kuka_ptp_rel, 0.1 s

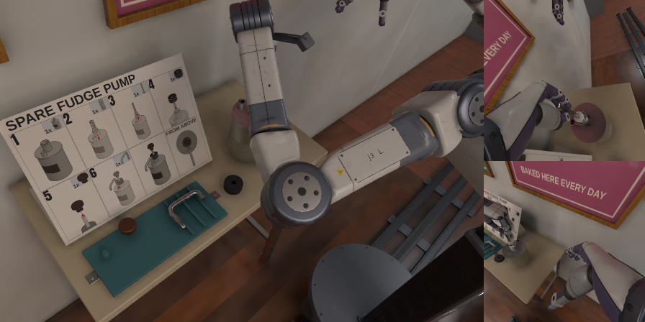R joints 83 9 -59 95 77 -79 54, 476 149 355, -33 32 -89, 80 60 -8, 96, tips 15 -12 123, 21 106 124, 4 106 125, -13 107 122, -28 104 102. L joints -42 71 64 114 105 -80 -26, 384 449 270, 2 -5 -100, -80 60 -4, 2, tips 14 -40 124, 24 -58 125, 6 -54 124, -10 -43 56, -22 -42 51. Torso joints 706. Base. Camera -247 801 796, 57 -31 -76, -34 -93 13

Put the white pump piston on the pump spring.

L: PTP_REL {A1 -0.24, A2 -0.68, A3 -1.23, A4 0.22, A5 -0.68, A6 1.10, A7 -0.70}
L: GRIP(0.2)
